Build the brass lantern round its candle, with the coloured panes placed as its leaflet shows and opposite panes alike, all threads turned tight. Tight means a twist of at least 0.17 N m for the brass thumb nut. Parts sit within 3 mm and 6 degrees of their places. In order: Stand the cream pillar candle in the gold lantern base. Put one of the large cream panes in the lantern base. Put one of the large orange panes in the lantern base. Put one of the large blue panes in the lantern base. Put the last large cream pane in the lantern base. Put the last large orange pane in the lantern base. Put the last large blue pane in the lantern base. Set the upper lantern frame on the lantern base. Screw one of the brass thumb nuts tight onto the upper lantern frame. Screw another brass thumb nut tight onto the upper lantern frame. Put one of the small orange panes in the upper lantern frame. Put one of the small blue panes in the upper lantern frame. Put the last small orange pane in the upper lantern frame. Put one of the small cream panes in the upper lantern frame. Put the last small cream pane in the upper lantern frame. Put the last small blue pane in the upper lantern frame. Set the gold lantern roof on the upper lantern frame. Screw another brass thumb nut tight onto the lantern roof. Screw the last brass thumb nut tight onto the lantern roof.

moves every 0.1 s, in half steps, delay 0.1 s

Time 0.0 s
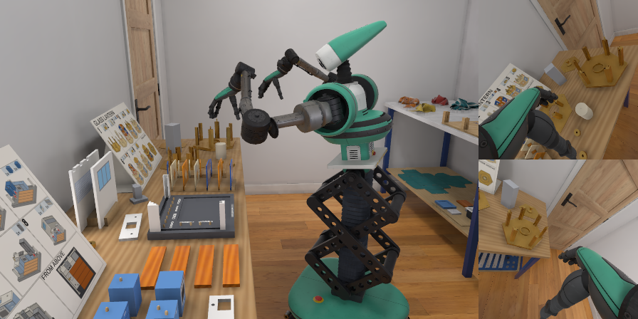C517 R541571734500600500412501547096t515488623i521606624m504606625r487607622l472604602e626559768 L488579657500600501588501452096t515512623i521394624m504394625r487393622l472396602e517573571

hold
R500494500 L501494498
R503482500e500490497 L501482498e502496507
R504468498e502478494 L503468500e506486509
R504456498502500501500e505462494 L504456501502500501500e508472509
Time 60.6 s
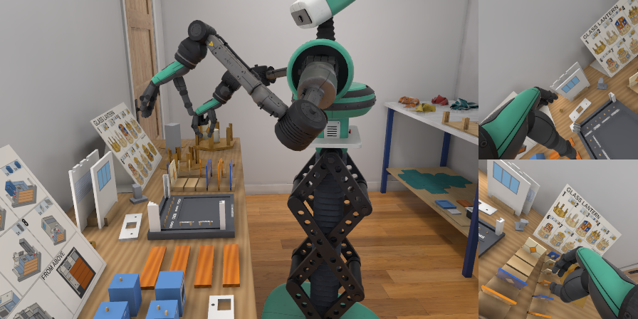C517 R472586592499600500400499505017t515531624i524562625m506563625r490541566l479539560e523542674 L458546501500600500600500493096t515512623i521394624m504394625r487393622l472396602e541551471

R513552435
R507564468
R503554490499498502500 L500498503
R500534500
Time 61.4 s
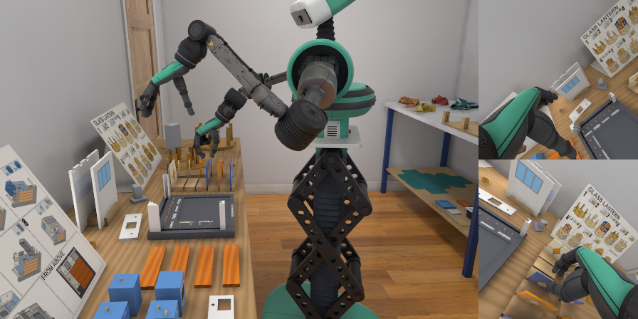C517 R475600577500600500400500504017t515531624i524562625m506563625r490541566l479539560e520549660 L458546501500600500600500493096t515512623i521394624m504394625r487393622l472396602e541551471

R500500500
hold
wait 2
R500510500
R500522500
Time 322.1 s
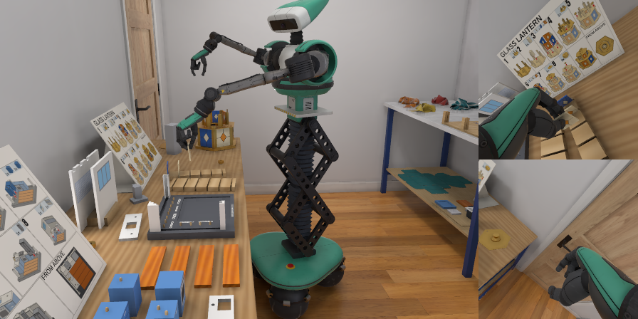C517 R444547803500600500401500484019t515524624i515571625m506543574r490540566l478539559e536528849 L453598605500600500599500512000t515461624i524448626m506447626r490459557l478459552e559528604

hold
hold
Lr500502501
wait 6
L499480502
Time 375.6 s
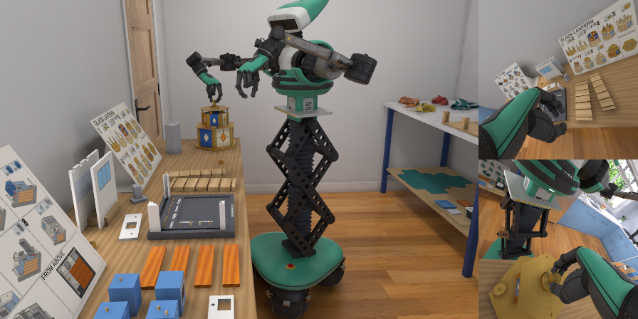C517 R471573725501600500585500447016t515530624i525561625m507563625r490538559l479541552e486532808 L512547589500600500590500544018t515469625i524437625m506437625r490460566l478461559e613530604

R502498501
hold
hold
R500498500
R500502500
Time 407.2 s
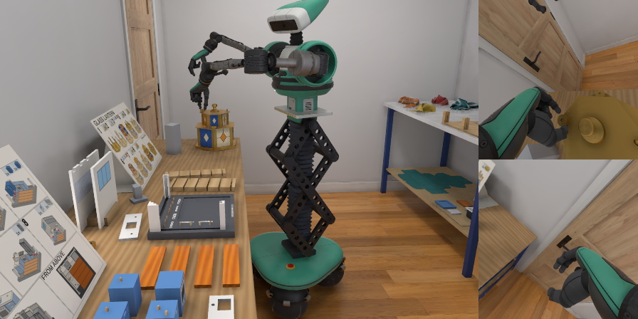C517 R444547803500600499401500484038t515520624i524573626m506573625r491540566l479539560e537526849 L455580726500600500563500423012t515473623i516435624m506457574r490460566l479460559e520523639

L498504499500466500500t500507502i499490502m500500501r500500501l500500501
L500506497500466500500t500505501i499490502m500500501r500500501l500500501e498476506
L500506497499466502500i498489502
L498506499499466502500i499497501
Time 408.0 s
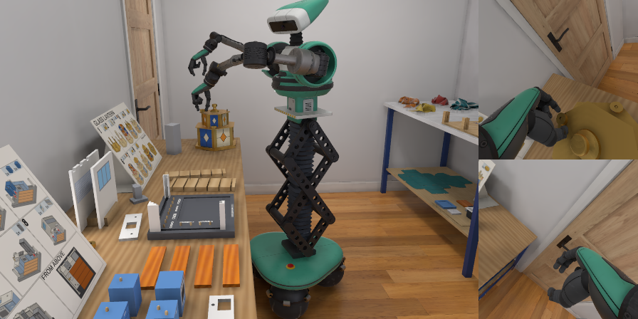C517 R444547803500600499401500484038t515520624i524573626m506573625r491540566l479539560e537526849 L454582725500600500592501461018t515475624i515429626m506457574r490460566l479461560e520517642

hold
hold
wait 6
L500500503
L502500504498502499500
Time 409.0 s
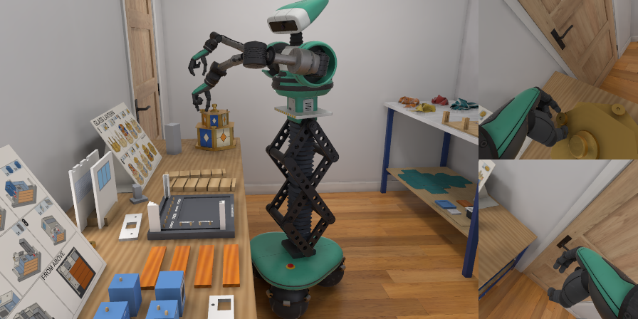C517 R444547803500600499401500484038t515520624i524573626m506573625r491540566l479539560e537526849 L455582725500600500593500463017t515476624i515430626m506457574r490460566l479461560e519517643

hold
L502498501
hold
hold
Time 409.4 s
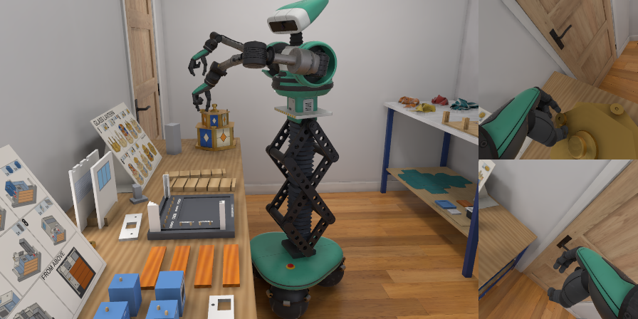C517 R444547803500600499401500484038t515520624i524573626m506573625r491540566l479539560e537526849 L455582726500600500593500462017t515476624i515430626m506457574r490460566l479461560e519517643

Lt500498500i500505499
Lt500496500i500507499
hold
Lt500496500i500504500
Lt500497500i500499500
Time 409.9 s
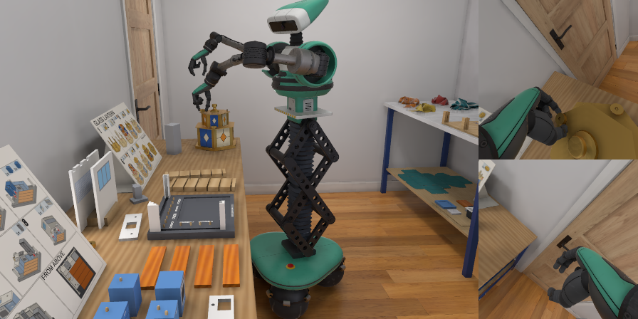C517 R444547803500600499401500484038t515520624i524573626m506573625r491540566l479539560e537526849 L455582726500600500593500462012t515472624i515435625m506457574r490460566l479461560e519517643

Lt500497500
Lt500495499i501507498r500500499
Lt502483495i503520494m500500497r500500497l500500498
Lt503473489i505530488l501500497
Lt503471487i505531486m500500497r500500497
Lt503470487m500500497r500500497l501499497
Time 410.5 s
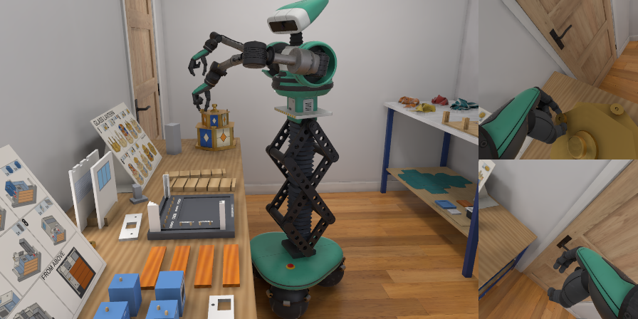C517 R444547803500600499401500484038t515520624i524573626m506573625r491540566l479539560e537526849 L455582726500600500593500462007t515469624i515437625m506456572r490460564l479461558e519517643

Lt504470487m500500497r500500497
Lm500500497r500500497l500500498
Lm500500497r500500497l500500498
hold
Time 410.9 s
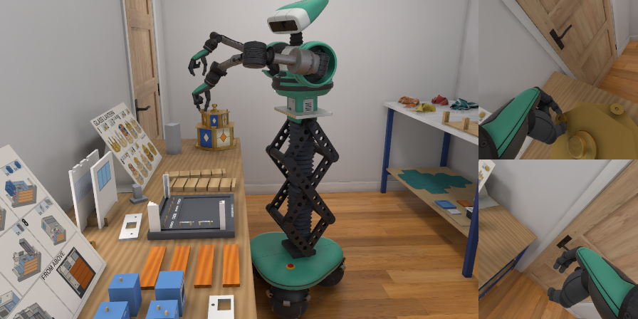C517 R444547803500600499401500484038t515520624i524573626m506573625r491540566l479539560e537526849 L455582726500600500593500462007t515469624i516437625m506456568r490460560l479460555e519517643

Lm500500497r500499497l500499498
hold
Lm500500497l500499498
hold
Lm500499498r500499499l500499499
hold
L500498500500502500500
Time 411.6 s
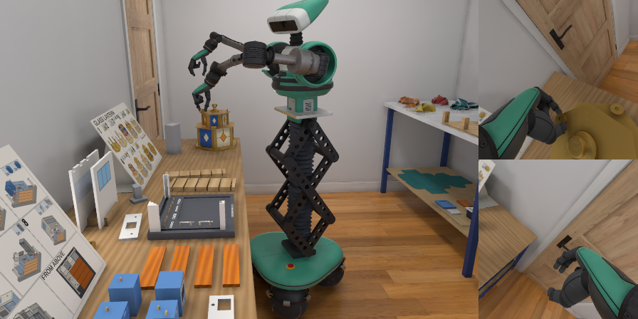C517 R444547803500600499401500484038t515520624i524573626m506573625r491540566l479539560e537526849 L455582726500600500593500462007t515469624i516437625m506456563r490459557l478459551e519517643

L500498500502514501500r499498499
L500498500502526501500
L500498500500532500500
L500500500500532500500e502506491
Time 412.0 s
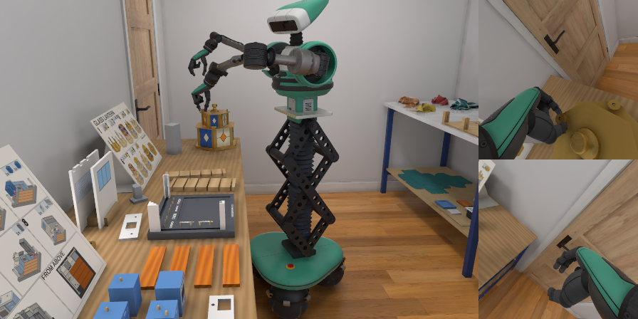C517 R444547803500600499401500484038t515520624i524573626m506573625r491540566l479539560e537526849 L455582726499600500587501451008t517469624i516437625m506455563r490457556l478458551e520518642

L499500502501532498500
L499498502501532498500
L499498502500532500500
L500498503500530500500
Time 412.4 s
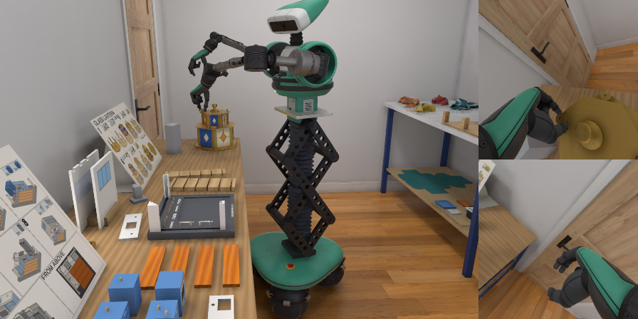C517 R444547803500600499401500484038t515520624i524573626m506573625r491540566l479539560e537526849 L454582725500600500573500432008t518469624i516437625m506455563r490457556l478458551e520520640

L500498503500520500500
hold
hold
Lt498470487
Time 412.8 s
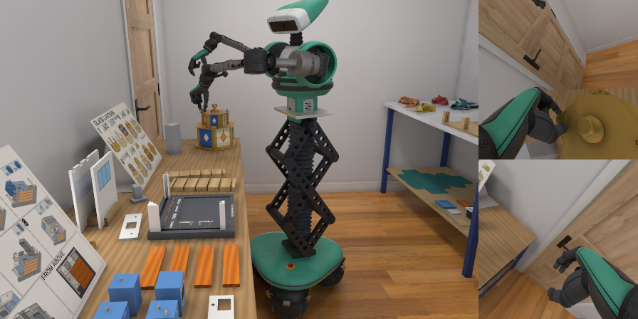C517 R444547803500600499401500484038t515520624i524573626m506573625r491540566l479539560e537526849 L454582725499600500565500424008t519469624i516437625m506455563r490457556l478458551e520523640

L500498503501502498500
L500498503501514498500
L500498503500528500500
L500498503500536500500e495522506
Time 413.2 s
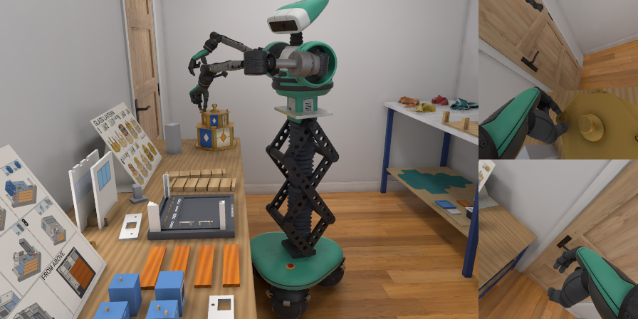C517 R444547803500600499401500484038t515520624i524573626m506573625r491540566l479539560e537526849 L454582725500600500559500419008t519469624i516437625m506455563r490457556l478458551e520524640

L500498503500538500500
L500498503500536500500
L500498503501534498500t497470487
L500498503501522498500
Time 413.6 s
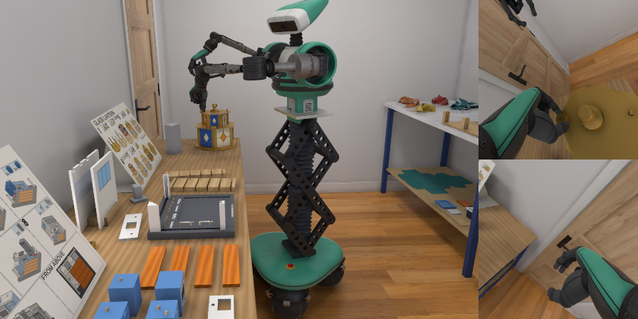C517 R444547803500600499401500485038t515520624i524573626m506573625r491540566l479539560e537527849 L454582725500600500536500407007t520469624i516438625m506455562r490457556l478458551e519529641

hold
L500498503500502500500t495471487
hold
L500498503500502500500
L500498503500510500500
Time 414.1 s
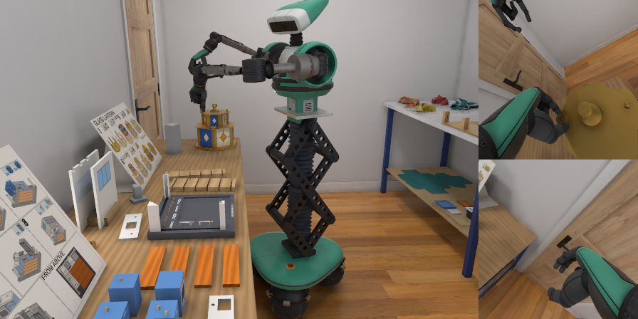C517 R444547803500600499401500484038t515520624i524573626m506573625r491540566l479539560e537527849 L454582725500600500530500405008t520469624i516438625m506455562r490457556l478458551e518531643

L500498503500520500500t493471487i505530486e495502514
L500498503500526500500
L500498503500524500500
L500498503500516500500
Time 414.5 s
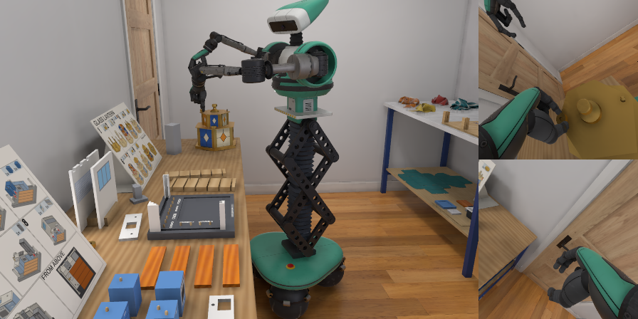C517 R444546803500600499401500484038t515520624i524573626m506573625r491540566l479539560e537526849 L454582725500600501518501402008t520469624i516438625m506455562r490457556l478458551e518532645

hold
hold
hold
Lt492471487
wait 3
Lt496476491i504525490
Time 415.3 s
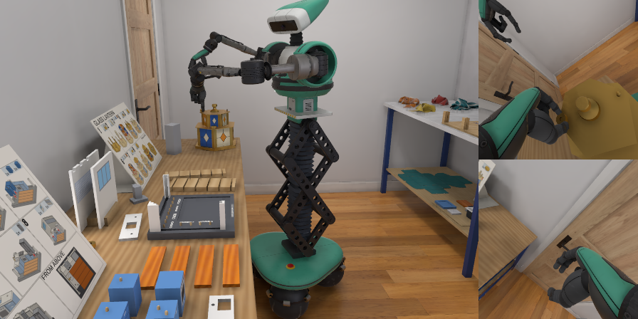C517 R444547803500600499401500484038t515520624i524573626m506573625r491540566l479539560e537526849 L454582726500600501512501401008t520470624i515438625m506455562r490457556l478458551e517533646

Lt496491497i501510497
Lt500501500i500499500
Li501499500
Lt500501500i501498500
Lt499501500i500498500
Lt498505500i500495500m500500501r500501501l500500501
Lt496505500m500501506r500502504l501502503
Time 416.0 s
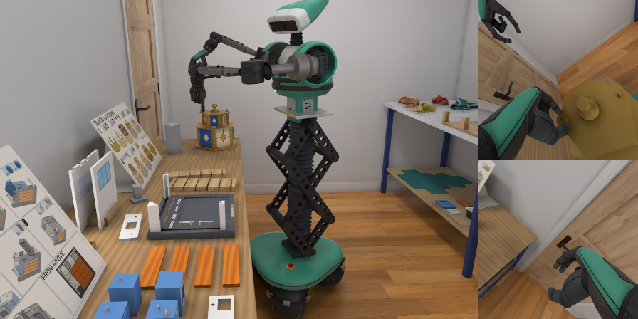C517 R444547803500600499401500485038t515520624i524573626m506573625r491540566l479539560e537526849 L454582726500600501511501401013t521473624i516436625m506455562r490457556l478458551e517533646

Lt495504500i499496500m500502507l500501503
Lt496501500m500502507r500501506l501502505
Lm500500506l500501503
Lt499499500i500499500m500499504
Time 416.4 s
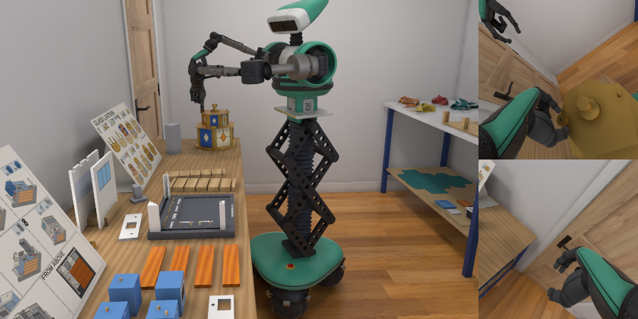C517 R444547803500600499401500484038t515520624i524573626m506573625r491540566l479539560e537526849 L454582726500600501511501401019t516478624i515431625m507457569r490459560l478460555e517533646

Lm500500502r500500502l500500502
Lm500499502r500500502
Lr500500502l501500502
Rt500501500i500499500m500499500 L501496498r500500502
R486500502500504500500t501504499i500497499m500498499l500500499 L501482498l501500501
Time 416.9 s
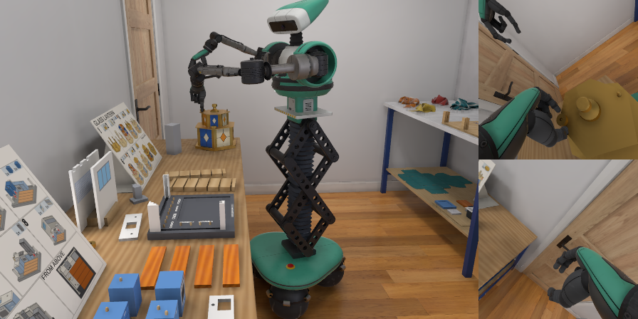C517 R444547803500600499401500484038t515520624i524573626m506573625r491540566l479539560e537526849 L454582726500600501511501401019t515477624i515430625m507457574r490459564l478461558e517533646

R468502506500510500500t500501500i500499500m500499500l499500500 L500464500r500501501
R446504509500518500500l499500500 L498452499
R426506515500524500500l500500501 L499446494498496499500
R410508517500528500500l501500500 L500442467498486499500e516464469
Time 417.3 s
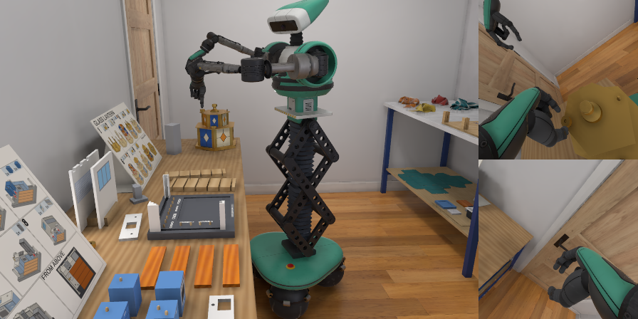C517 R437547804500600499400500492035t515522624i524572625m506572625r491540566l478539559e531526847 L454575726499600501511501401019t515477624i515430625m507456574r490460566l479461559e517530646

R400508520502532501500 L502444434500476500500e530460440
R404508515502530501500 L509458402500464500500
R416508512502528501500 L519476382500458500500
R434502511500522503500 L525480376500456500500
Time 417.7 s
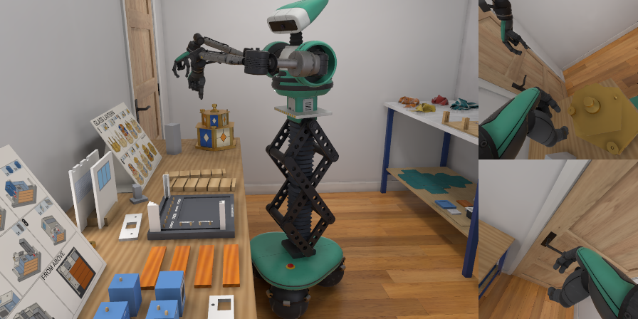C517 R417549808501600499401501513036t515521624i524572626m506572625r491540566l479539560e515527840 L455564713500600500528500404019t515477624i515430625m507456574r490460566l479461559e523523635

R456500509500516503500 L532484377501456498500e580484413
R477500508 L539484382501456498500e590484420
L545484384498456499500e595488429
L552484384498456499500e601492438
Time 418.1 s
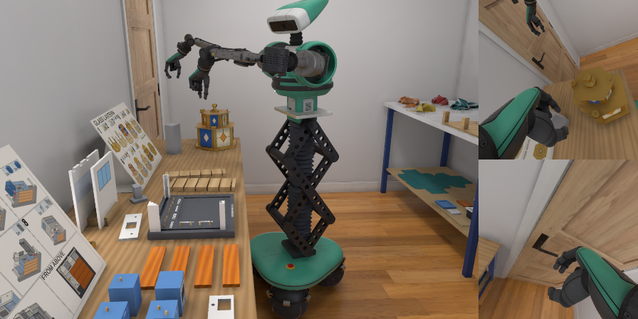C517 R406550810501600499403501525036t515521624i524572626m506572625r491540566l479539559e506527834 L461561686499600501558501419019t515477624i515430625m507456574r490460566l479461559e541520615

L558484386498456499500e608496446
L564484391500456497500e607502457
L569484394500456497500e614508465
L569484394498454499500e610510477
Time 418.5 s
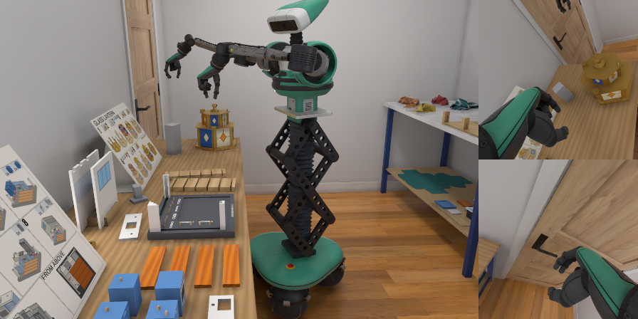C517 R406550810500600499403500525036t515521624i524572626m506572625r491540566l479539559e506527835 L473557661499600501582501443019t515477624i515430625m507456574r490460566l479461559e564520602

L563482392498452499500
L555482389498452499500
L549482384497452498500
L552484384498452496500
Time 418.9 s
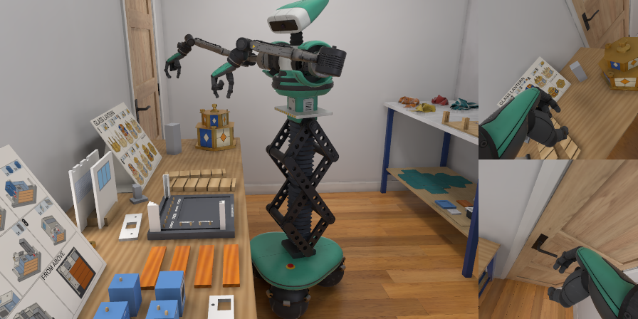C517 R406550810500600499403500525036t515521624i524572626m506572625r491540566l479539559e507527835 L487554638498600501597502475019t515477624i515430625m507456574r490460566l479461559e587523599

L556484385500454497500
L564484391498454499500
L569484394498454499500
L562484397500456497500e550518513
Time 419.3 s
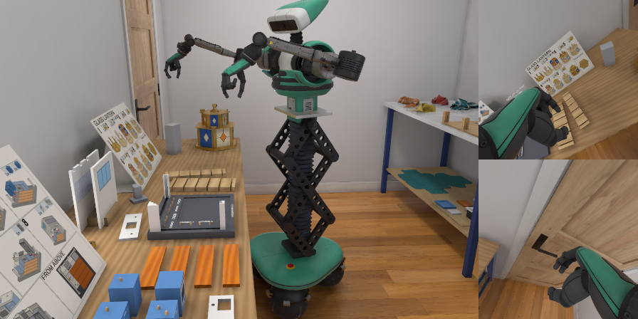C517 R406550810500600499403500525036t515521624i524572626m506572625r491540566l479539559e507527835 L499550613499600500599501510019t515477624i515430625m507456574r490460566l479461559e604527601

L551484398500458497500e532514511
L534488418497466498500e517510508
Re500492500 L521490441497476498500e509502504
L511496468498488499500e503500502
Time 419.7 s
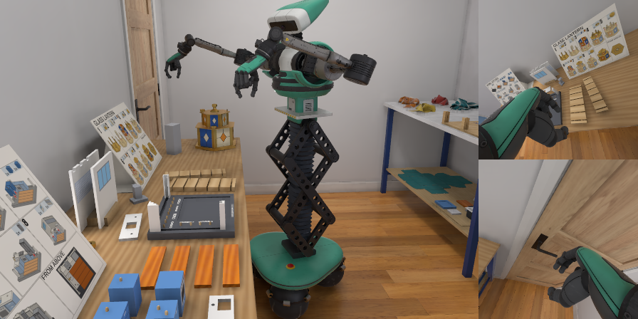C517 R406550810500600499403500525036t515521624i524572626m506572625r491540566l479539559e506527835 L511547593499600500592501539019t515477624i515430625m507456574r490460566l479461559e613530604

L504498488e500498500
L501500498e498500499
Le497500500
hold
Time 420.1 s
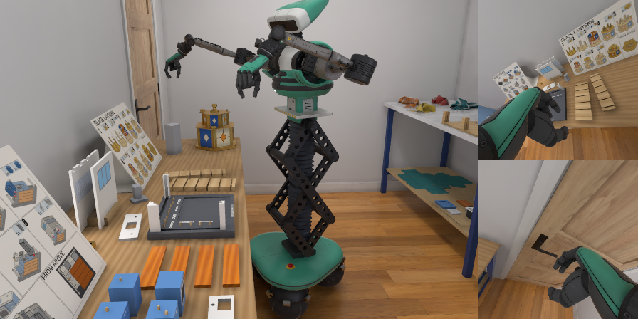C517 R406550810500600499403500525036t515521624i524572626m506572625r491540566l479539559e507527835 L512547588500600500590500544019t515477624i515430625m507456574r490460566l479461559e613530604

hold
B501504503
B504513508
B507523513
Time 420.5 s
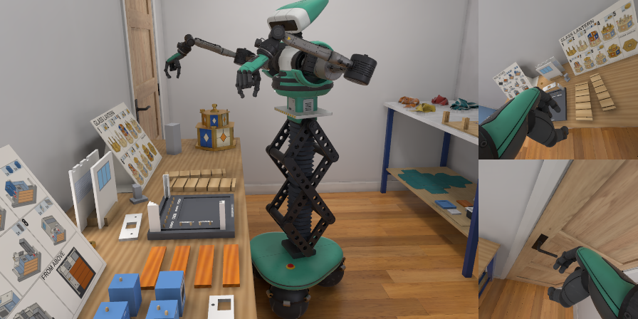C517 R406550810500600499403500525036t515521624i524572626m506572625r491540566l479539559e506527834 L512546588500600499590500544019t515477624i515430625m507456574r490460566l479461559e613530603

B510532519
B512540525
B514548529
B516554533
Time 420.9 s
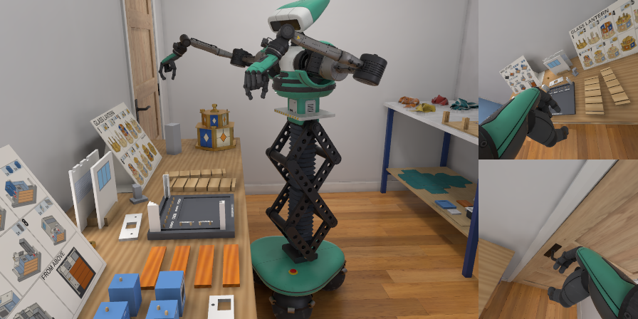C517 R402550787500600499402500519036t515521624i524572626m506572625r491540566l479539559e501527816 L520546571500600499587501549019t515477624i515430625m507456574r490460566l479461559e620530592

B518559536
B518563538
B518566539
B519566540
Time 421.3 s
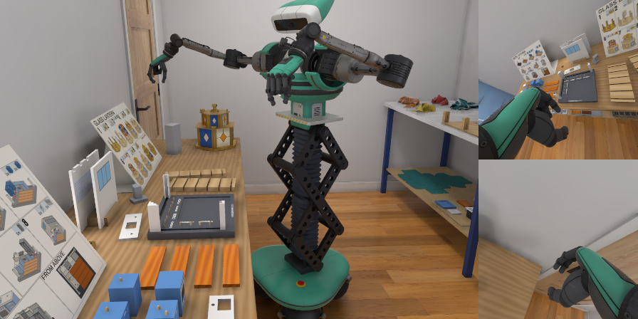C517 R397550742500600499400500509036t515521624i524572626m506572625r491540566l479539559e493527782 L538546541500600499581500558019t515477624i515430625m507456574r490460566l479461559e635530572

B519565540
B518562538
B517558535
B515552532
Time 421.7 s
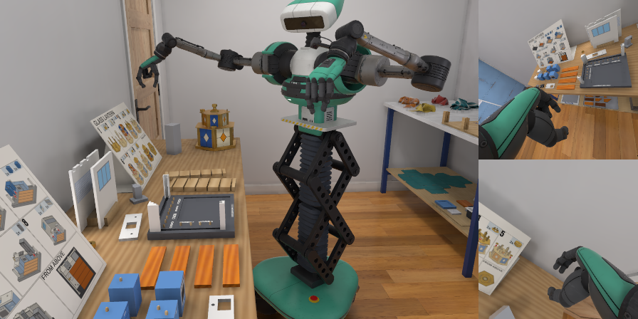C517 R399550691500600500400500497036t515521624i524572626m506572625r491540566l479539559e488527743 L562547507500600500574500567019t515477624i515430625m507456574r490460566l479461559e655530551

B513546528
B511538523
B509529518
B506519512
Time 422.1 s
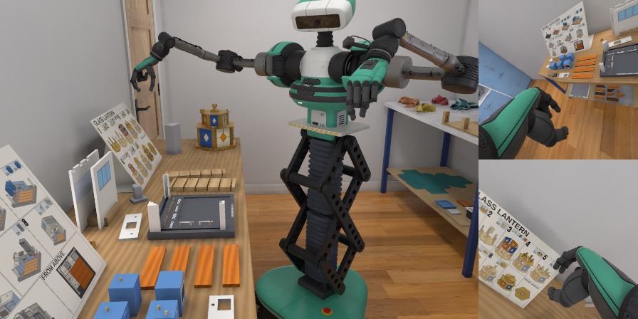C517 R403550655500600500401500488036t515521624i524572626m506572625r491540566l479539559e488527715 L582547486500600500568500573019t515477624i515430625m507456574r490460566l479461559e670530538

B504510506
B503504503
B506505504
B512509509
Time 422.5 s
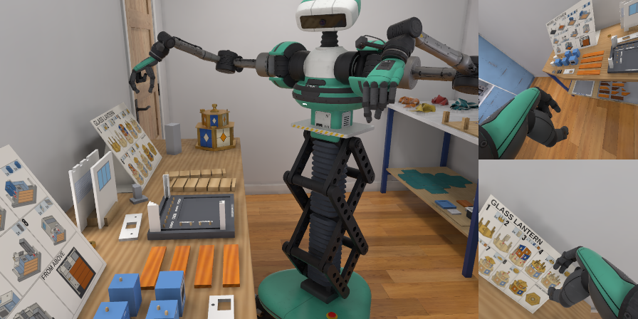C517 R405550645500600500401500486036t515521624i524572626m506572625r491540566l479539559e488527707 L587547481500600500566500575019t515477624i515430625m507456574r490460566l479461559e675530534

B518515513
B522520518
B527524521
B532527525
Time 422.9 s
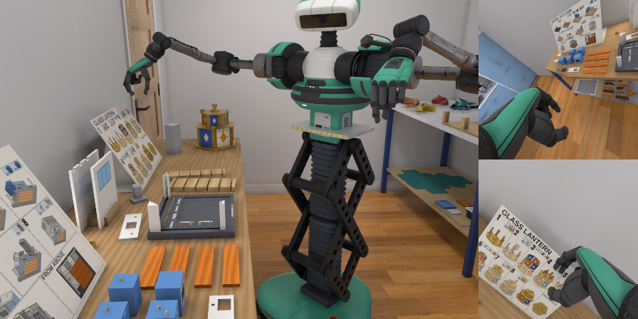C517 R403550630500600499402500482036t515521624i524572626m506572625r491540566l479539559e484527693 L591546473500600499563501578019t515477624i515430625m507456574r490460566l479461559e677530528

B535530528
B538533530
B540536532
B542537534
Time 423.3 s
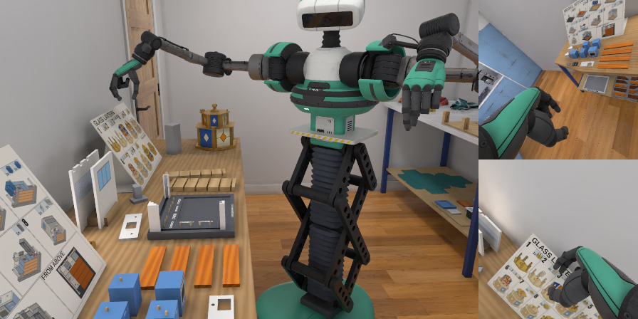C517 R401550595500600499403500474036t515521624i524572626m506572625r491540566l479539559e476527665 L602546454500600499557501582019t515477624i515430625m507456574r490460566l479461559e682530516

B543538534
B543538534
B542538534
B541536533
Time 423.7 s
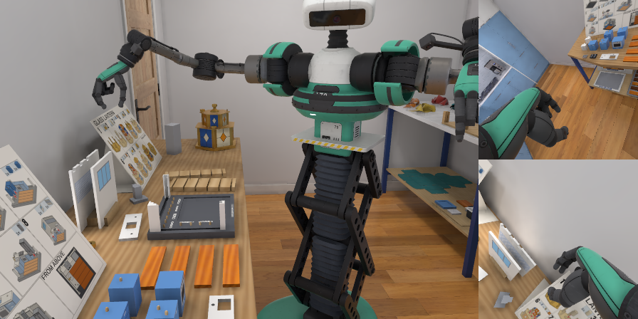C517 R403550550500600500407500464036t515521624i524572626m506572625r491540566l479539559e470527629 L617547430500600500548500588019t515477624i515430625m507456574r490460566l479461559e691530501

B538534530
B535531528
B532528525
B528524522
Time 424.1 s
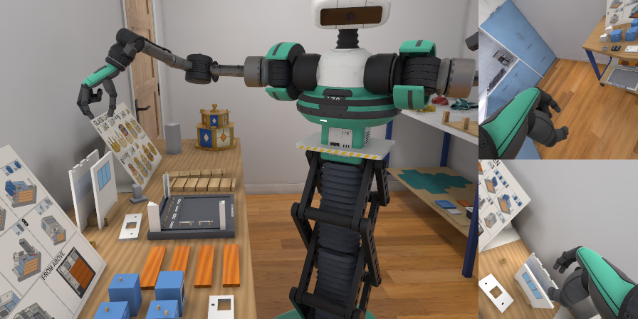C517 R408550511500600500410500456036t515521624i524572626m506572625r491540566l479539559e468527595 L633547411500600500539500592019t515477624i515430625m507456574r490460566l479461559e700530489

B523520518
B518515514
B513510510
B507506506
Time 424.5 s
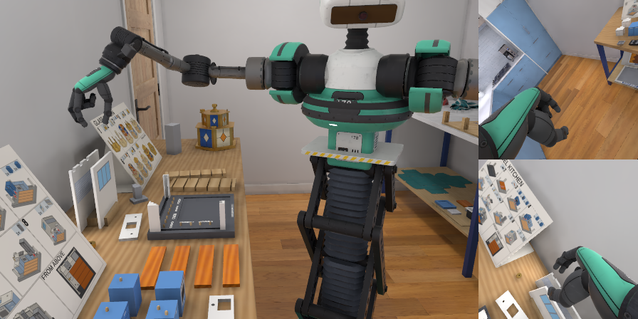C517 R413550487500600500413500451036t515521624i524572626m506572625r491540566l479539559e469527575 L643547400500600500534500594019t515477624i515430625m507456574r490460566l479461559e705530482

hold
hold
hold
hold
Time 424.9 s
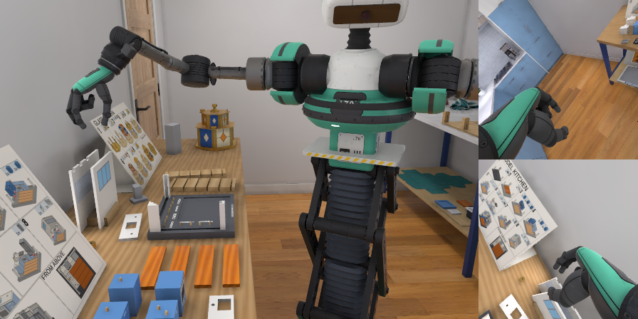C517 R414550484500600500413500450036t515521624i524572626m506572625r491540566l479539559e469527571 L645547399500600500533500594019t515477624i515430625m507456574r490460566l479461559e706530481

hold
hold
hold
hold
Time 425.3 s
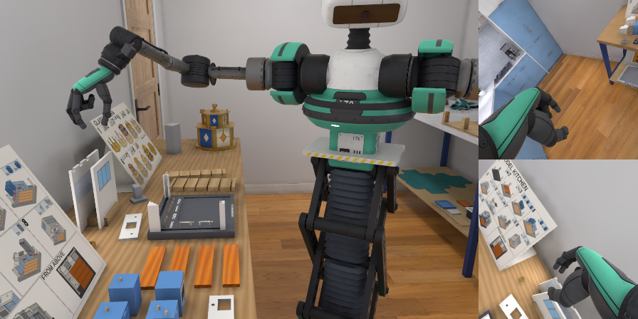C517 R414550484500600500413500450036t515521624i524572626m506572625r491540566l479539559e469527571 L645547399500600500533500594019t515477624i515430625m507456574r490460566l479461559e706530481

R497518498
R493540492
R490568487
R486590482
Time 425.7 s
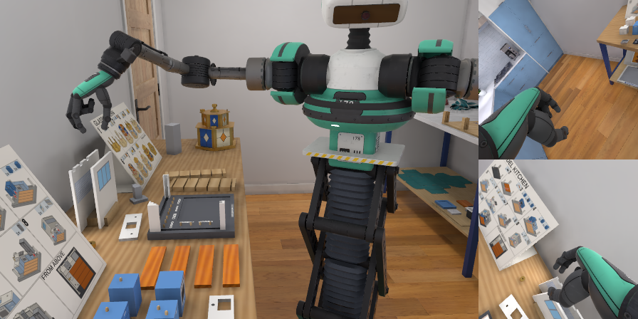C517 R414554483500600499413500450036t515521624i524572626m506572625r491540566l479539559e469527571 L645547400500600499533501594019t515477624i515430625m507456574r490460566l479461559e706530481

R486606479
R484614478
R484616478499498502500
R481618478
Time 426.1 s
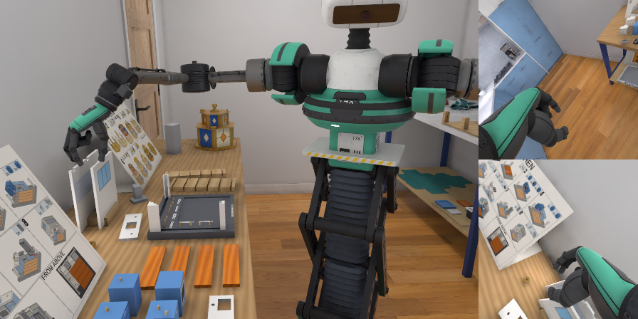C517 R410576479501600500413500450036t515521624i524572626m506572625r491540566l479539559e469532569 L645547399500600499533500594019t515477624i515430625m507456574r490460566l479461559e706530481

R482618477e502528464
R484616478
R487602480
R491590486500500500500
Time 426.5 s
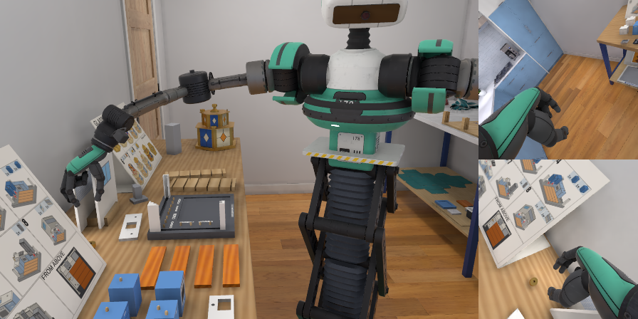C517 R407601474500600500414500449036t515521624i524572626m506572625r491540566l479539559e469539561 L645547399500600499533501594019t515477624i515430625m507456574r490460566l479461559e706530481

R495568494
R498546499
R500522500
hold
